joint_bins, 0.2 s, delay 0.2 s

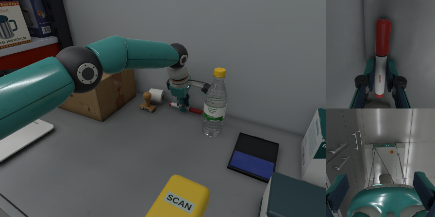R joints -37 41 62 -16 89 39, 484 40 254, 0 0 -100, 0 -100 0, 96. L joints 73 51 34 -14 56 -69, 227 871 20, 0 36 -93, 0 -93 -36, 17. Torso joints 534. Camera 487 265 417, -43 73 -53, 87 50 -2

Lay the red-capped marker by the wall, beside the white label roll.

128 128 128 128 128 128 255 128 128 128 128 128 128 81 128
